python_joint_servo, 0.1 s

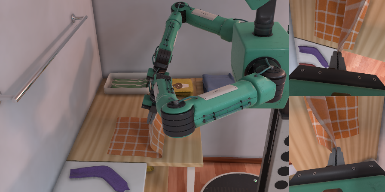R joints 102 38 -114 120 73 -69 -4, 536 -140 975, 28 0 -96, 96 0 28, 2. L joints 92 39 -102 120 69 -78 -5, 531 128 974, 29 0 -96, -96 0 -29, 2. Torso joints 676. Base. Camera 390 1287 1807, 12 -85 -51, -99 -10 -6
right.servo_j([1.780, 0.660, -1.987, 2.089, 1.271, -1.207, -0.072])
right.gripper.move(0.002)
left.servo_j([1.602, 0.676, -1.780, 2.096, 1.199, -1.361, -0.089])
left.gripper.move(0.002)
torso.move(0.676)
base.move(0.000, 0.000, 0.000)

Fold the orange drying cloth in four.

right.servo_j([1.741, 0.642, -1.985, 1.974, 1.347, -1.183, -0.186])
right.gripper.move(0.000)
left.servo_j([1.570, 0.641, -1.777, 1.975, 1.261, -1.335, -0.181])
left.gripper.move(0.000)
